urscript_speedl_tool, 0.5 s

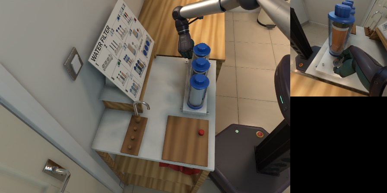R 193 804 801, 45 89 -13, -27 -1 -96, 14, tips 15 26 124, 15 68 125, 6 43 72, -9 40 64, -21 39 57. Base. Camera 868, -8 82 57, 100 9 0

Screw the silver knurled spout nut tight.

speedl(in_tool([0.002, -0.003, 0.002, -0.48, 0.00, 0.94]), a=5)
rq_move(255)
set_thumb([-0.001, 0.006, -0.001])
set_index([-0.001, -0.006, -0.002])
set_middle([0.000, 0.000, -0.010])
set_ring([-0.001, 0.002, -0.010])
set_little([0.000, 0.002, -0.008])
set_base([0.000, 0.000, 0.000])
